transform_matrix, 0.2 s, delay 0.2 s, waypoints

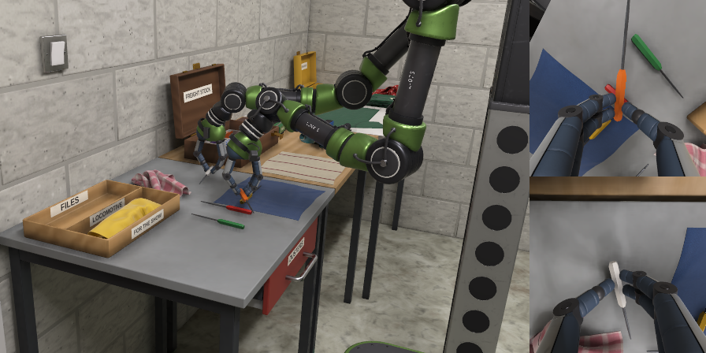R 700 -42 839, 0 0 -100, -99 -10 0, 7, tips 0 -13 146, 12 11 147, -12 13 147. L 502 163 869, 0 0 -100, 81 59 0, 7, tips 0 14 146, 12 -11 147, -12 -10 147. Base. Camera -34 1423 1381, 33 -88 -33, -93 -37 5
right matrix: 0.104 -0.995 -0.003 0.700 -0.995 -0.104 0.002 -0.042 -0.003 0.003 -1.000 0.839; gripper: 0.007; thumb: 0.000 -0.013 0.146; index: 0.012 0.011 0.147; middle: -0.012 0.013 0.147
left matrix: -0.587 0.810 0.001 0.502 0.810 0.587 0.000 0.163 -0.001 0.001 -1.000 0.869; gripper: 0.007; thumb: 0.000 0.014 0.146; index: 0.012 -0.011 0.147; middle: -0.012 -0.010 0.147
base: 0.000 0.000 0.000

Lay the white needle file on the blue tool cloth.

right matrix: 0.033 -0.999 -0.003 0.637 -0.999 -0.034 0.002 -0.048 -0.003 0.003 -1.000 0.848; gripper: 0.000; thumb: 0.000 -0.006 0.143; index: 0.012 0.005 0.145; middle: -0.012 0.007 0.145
left matrix: -0.592 0.806 0.005 0.503 0.806 0.592 -0.005 0.162 -0.006 0.001 -1.000 0.869; gripper: 0.000; thumb: 0.000 0.008 0.144; index: 0.012 -0.006 0.145; middle: -0.012 -0.005 0.145
base: 0.000 0.001 0.000
